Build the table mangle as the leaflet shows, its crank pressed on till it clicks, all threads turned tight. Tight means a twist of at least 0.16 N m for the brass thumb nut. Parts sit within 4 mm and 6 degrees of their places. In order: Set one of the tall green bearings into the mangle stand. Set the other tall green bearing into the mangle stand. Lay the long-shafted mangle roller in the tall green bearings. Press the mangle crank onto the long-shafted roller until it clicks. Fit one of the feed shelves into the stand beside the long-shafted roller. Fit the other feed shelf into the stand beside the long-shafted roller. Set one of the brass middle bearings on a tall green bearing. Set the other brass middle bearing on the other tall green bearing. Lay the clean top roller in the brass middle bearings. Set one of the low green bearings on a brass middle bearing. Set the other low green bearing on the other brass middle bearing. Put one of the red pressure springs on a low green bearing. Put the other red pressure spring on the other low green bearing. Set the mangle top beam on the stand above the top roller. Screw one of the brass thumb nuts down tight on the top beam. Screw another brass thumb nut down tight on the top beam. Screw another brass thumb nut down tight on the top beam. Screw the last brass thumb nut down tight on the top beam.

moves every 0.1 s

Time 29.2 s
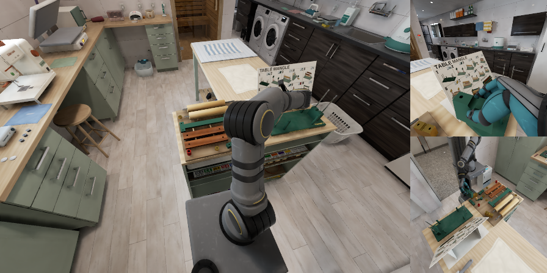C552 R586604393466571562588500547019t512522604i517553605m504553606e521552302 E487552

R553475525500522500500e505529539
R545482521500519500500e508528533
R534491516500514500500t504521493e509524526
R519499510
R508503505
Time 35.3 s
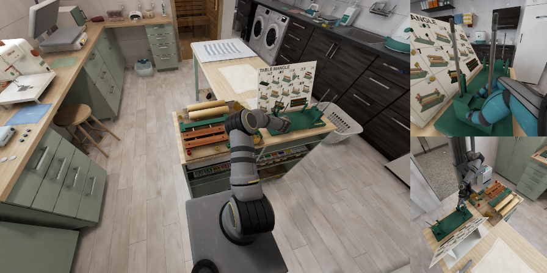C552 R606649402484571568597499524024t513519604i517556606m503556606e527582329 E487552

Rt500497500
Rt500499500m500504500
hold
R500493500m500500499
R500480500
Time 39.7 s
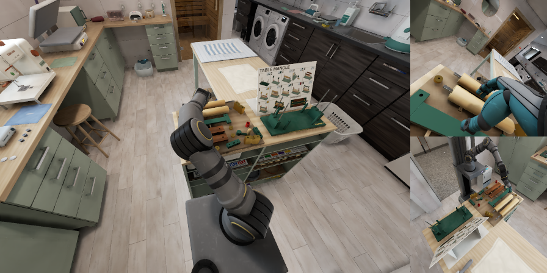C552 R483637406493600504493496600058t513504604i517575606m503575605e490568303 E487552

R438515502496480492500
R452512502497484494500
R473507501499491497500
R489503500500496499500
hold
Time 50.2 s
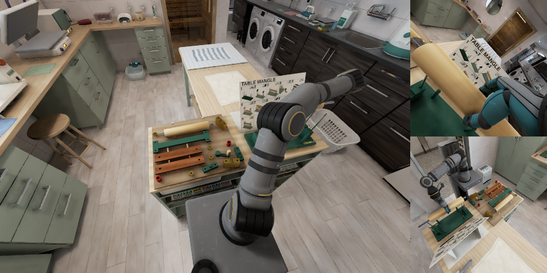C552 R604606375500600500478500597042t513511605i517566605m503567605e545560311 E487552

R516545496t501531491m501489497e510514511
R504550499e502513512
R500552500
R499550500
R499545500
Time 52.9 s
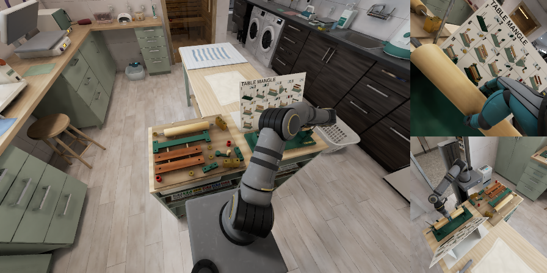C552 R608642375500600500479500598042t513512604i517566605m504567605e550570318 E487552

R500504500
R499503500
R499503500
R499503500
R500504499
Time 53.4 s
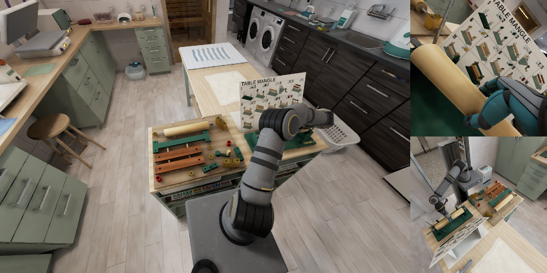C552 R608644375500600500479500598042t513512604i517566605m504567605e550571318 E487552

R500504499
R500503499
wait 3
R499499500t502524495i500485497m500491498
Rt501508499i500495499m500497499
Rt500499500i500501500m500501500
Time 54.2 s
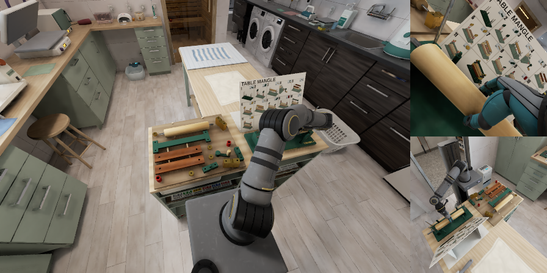C552 R608647375500600500479500598043t513511604i518567605m503567605e551571319 E487552

Rt500499500i500501500m500501500
Rt500499500i500502500m500502500
Rt500499500i500502500m500502500
Rt500494500i500506500m500506500
Rt500492500i500507500m500507500
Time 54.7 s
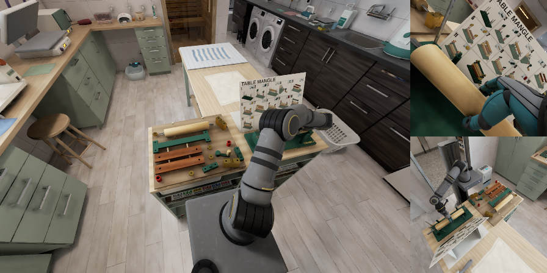C552 R608647375500600500479500598050t512508605i518570605m503571605e551571319 E487552

Rt500495500i500505500m500505500
Rt500499500i500502500m500501500
R500498500
R499485500
R494471501e490489496
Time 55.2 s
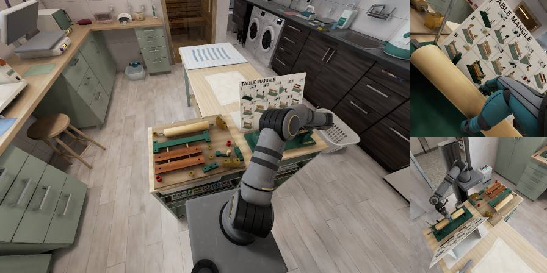C552 R608645375500600500479500598059t512503605i518575605m503575605e550571318 E487552

R475463501e475477491
R455462501500499499500e461467484
R438466501500498498500e453461475
R431470501501498498500e453462467
R428473501501498498500
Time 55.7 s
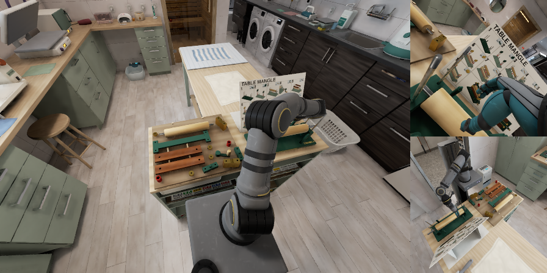C552 R588629375502600501477500597059t512503605i518575605m503575605e534557310 E487552

R428473501501498498500
R428473501500498498500
R428474501500498498500
R428474502500498498500
R428474502501498498500
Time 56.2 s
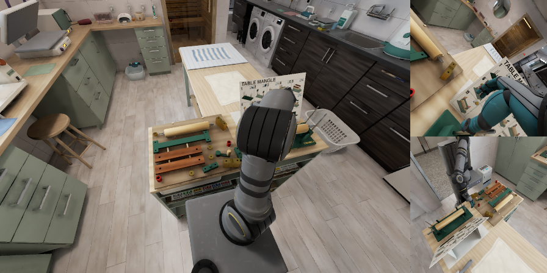C552 R555617376506600502475499597059t512503605i518575605m503575605e525544287 E487552

R430475502500498498500
R432476501500498498500
R432476501501498498500
R430476501501498498500
R427481496501498497500
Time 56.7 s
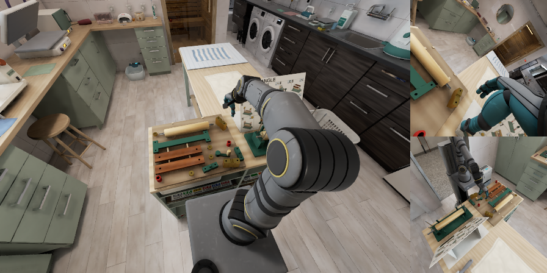C552 R523606376509599504472499596059t512503605i518575605m503575605e534542274 E487552

R426488490501498497500
R428499482501498498500
R430508476501498498500
R433518471500499498500
R436524467500499498500
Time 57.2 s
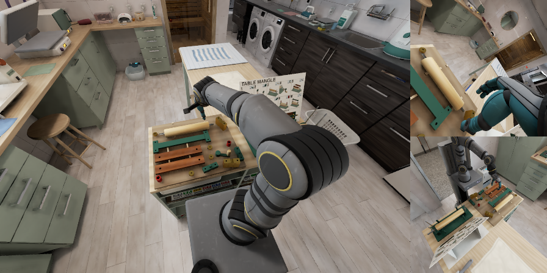C552 R491606368514599506469499595059t512503605i518575605m503575605e530541274 E487552

R439527465500499498500
R439527464501498498500
R439527465501498498500
R439527465501498498500
R439528465500498498500
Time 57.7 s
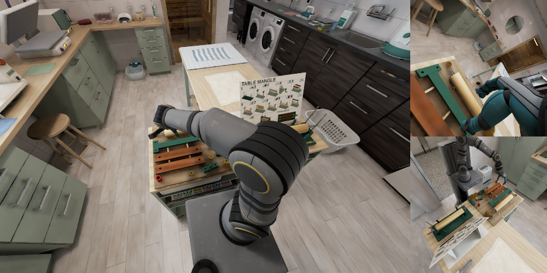C552 R462619352518598508466499594059t512503605i518575605m503575605e519542275 E487552

R439528465500498498500e456511499
R439528465500499498500
R439527464501498498500
R440527465501498498500
R441526466501498498500
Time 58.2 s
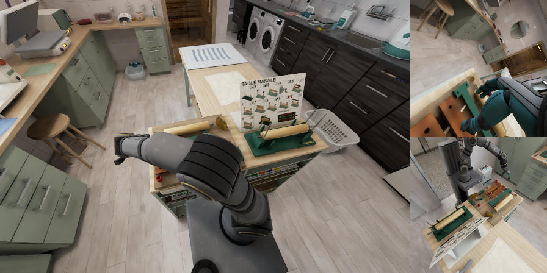C552 R434631335522597509464500593059t512503605i518575605m503575605e498550274 E487552

R448523470
R458519475500499499500
R475511485
R489505494
hold
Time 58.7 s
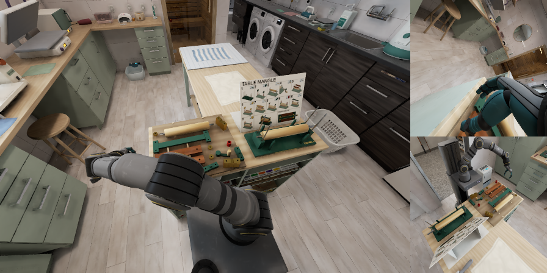C552 R417639325524596510463500593059t512503605i518575605m503575605e485559273 E487552

hold
hold
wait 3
R502499502
hold
hold
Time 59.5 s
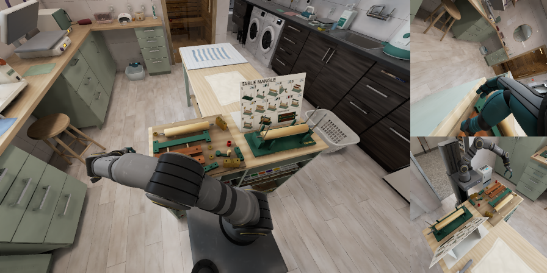C552 R417639325524597510462500593059t512503605i518575605m503575605e485559273 E487552

hold
hold
B500497500
B500489500
B500479500
B500469500
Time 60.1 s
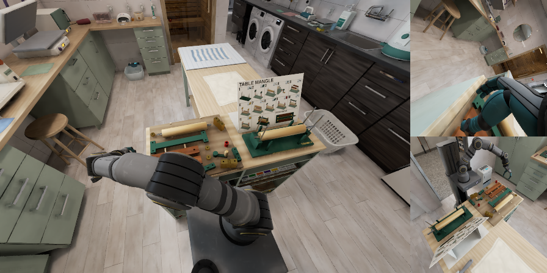C552 R418639326524597510462500593059t512503605i518575605m503575605e484559273 E487552

B500460500
B500451500
B500444500
R502500501 B501438500
B501434500
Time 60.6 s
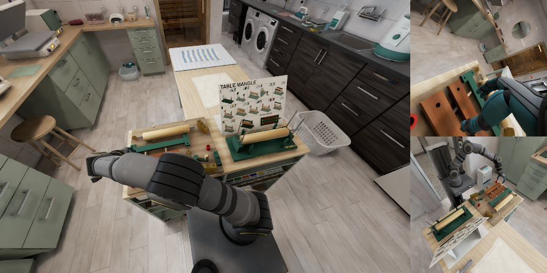C552 R418639326524597510462500593059t512503605i518575605m503575605e482559272 E487552

R501500501 B500431500
B500430500
B500430500
B500431500
B500434500
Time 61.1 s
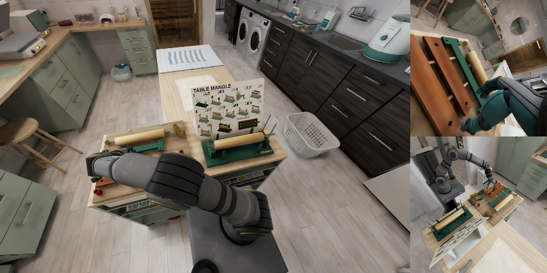C552 R417639325524597510462500593059t512503605i518575605m503575605e481559272 E487552

B500439500
B501445500
B501452500
B500460500
B500469500
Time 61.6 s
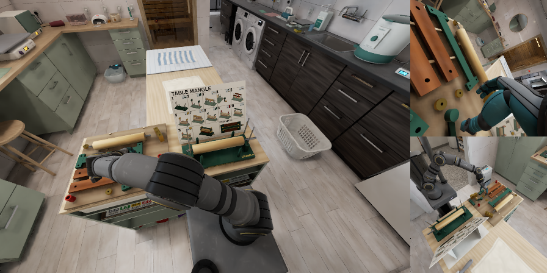C552 R417639325524597510462500593059t512503605i518575605m503575605e483559272 E487552

B500479500
B500489500
hold
hold
hold
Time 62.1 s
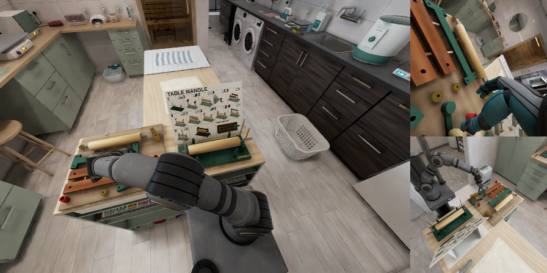C552 R417639325524597510462500593059t512503605i518575605m503575605e485559273 E487552

hold
hold
R500503500
R499507499
R500512499
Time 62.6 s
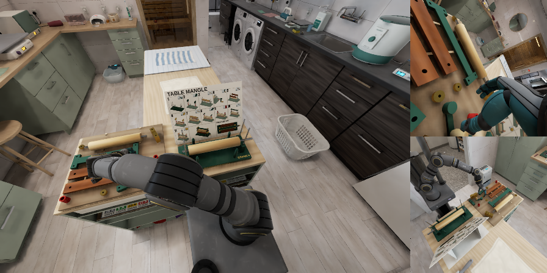C552 R417640325524597510462500593059t512503605i518575605m503575605e484560273 E487552

R501515500
R501513501
R500508501
R501504500
hold
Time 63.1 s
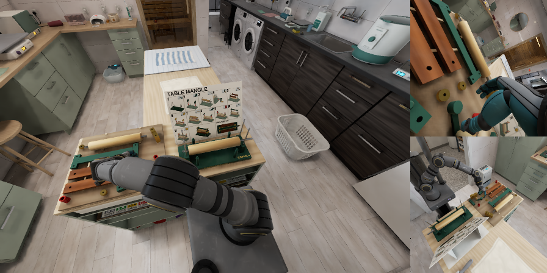C552 R417645325524597510462500593059t512503605i518575605m503575605e483561273 E487552

hold
hold
R501515501t500502500i500498500m500497500
R501530500500499500500t500504500i500496500m500495500
R501537500t500505500i500495500m500495500
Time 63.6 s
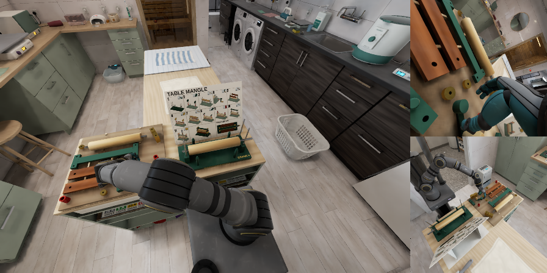C552 R417650325524597510462500593056t512505605i518574605m503572605e481563272 E487552

R501532500i500495500m500495500
R501520500t500504500i500495500m500495500
R501509500t500504500i500495500m500495500
Rt500504500i500495500m500495500
R501500501t500504500i500495500m500495500
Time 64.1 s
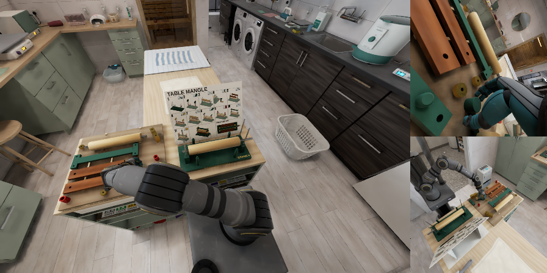C552 R417659325524597510462500592041t513511605i518565605m503564605e478567272 E487552

Rt500504500i500495500m500495500
Rt500504500i500495500m500495500
Rt500504500i500495500m500495500
Rt500505500i500495500m500495500
Rt500505500i500495500m500495500
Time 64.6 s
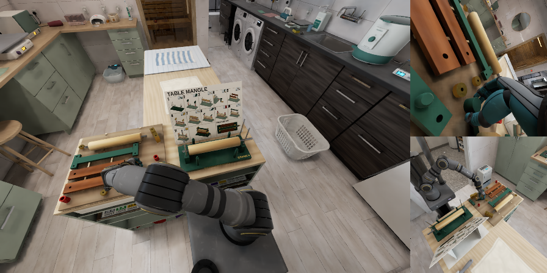C552 R417659325524597510462500592028t513517605i518558606m503557605e477567272 E487552

Rt500505500i500494500m500495500
Rt500505500i500494500m500495500
Rt500501500i500499500m500494500
Rt500502499i500498499m500499499
Rt501514497i500491497m500497498
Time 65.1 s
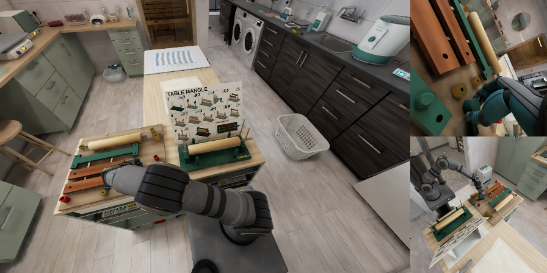C552 R417659325524597510462500592023t513518605i518555606m503552606e478567272 E487552

Rt502525492i499484494m500494496
Rt503527491i499483494m500492497
Rt503526491i499482494
R501497501t503526491i499481493m501492497
R502485503t503527490
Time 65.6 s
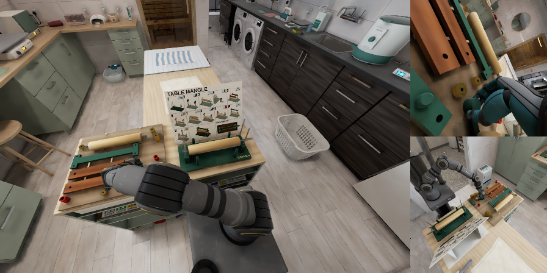C552 R417659325524597510462500592019t513521604i517554605m503552605e478567272 E487552

R505472508i499481492m501492496
R512462522501500501500t503528489
R520459536502500502500t503529489i500480492m500491496
R525458546502500503500
R527458549502500503500
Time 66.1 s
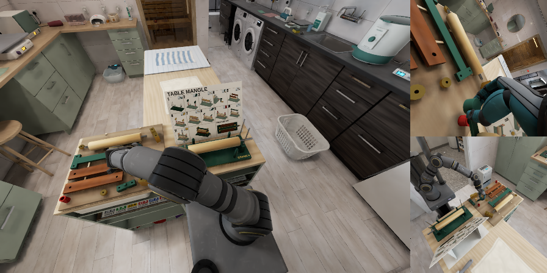C552 R424642338521597512461497592018t513521604i515554605m503551605e486559275 E487552

R527459549502500503500
R527459549503500503500
R527459549503500503500
R527459549503500503500
R528459548503500503500
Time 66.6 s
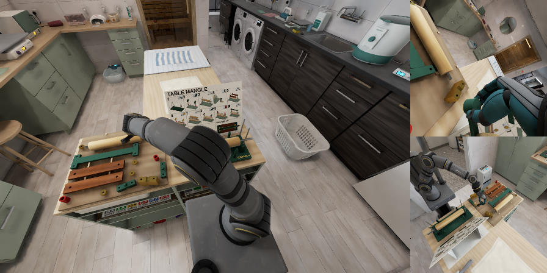C552 R436623360516597516462491592018t513521604i515554605m503551605e496552282 E487552

R531461548503500503500
R537465545503500504500
R544470542503500505500
R553476536503499508500t502529488
R560483531504498511500
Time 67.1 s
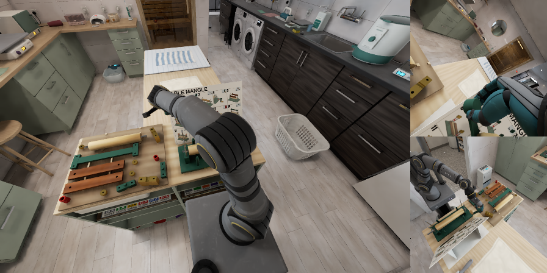C552 R455609380507598520462484591018t512521604i515554605m503551605e507548286 E487552

R565491525505498513500
R565496520504498513500
R558499515503499511500
R549499513503499509500
R543500511503499507500
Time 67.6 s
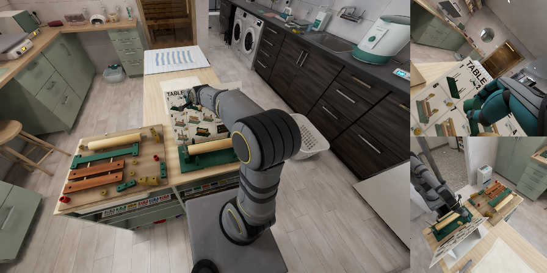C552 R479608388489596526464472589018t512521604i515554605m503551605e522544285 E487552

R542500511503499507500
R544500512502499507500
R545499512502499508500e518501504
R550499513503499509500t501529489
R558499515504498511500
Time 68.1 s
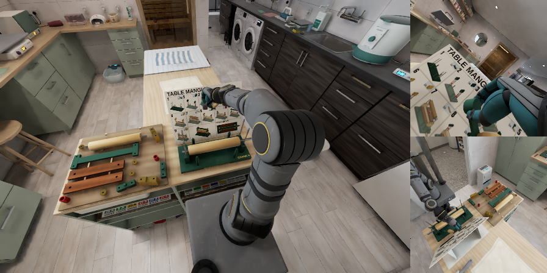C552 R500608393477593529466464587018t511521604i515554605m503551605e532544286 E487552

R566502514505498512500
R569506511505498514500
R568512504504497516500
R566517497500494519500
R563524489497491522500
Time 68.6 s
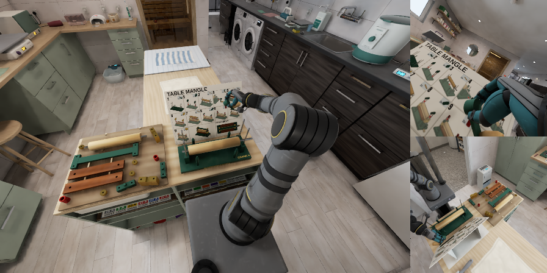C552 R529612395452582531472452583018t510522604i515554605m502552605e544548293 E487552

R559530481494489523500e549529522
R555534475494489524500
R552536472494489524500
R551537470494489524500
R550538470494488524500t505529489i502480492
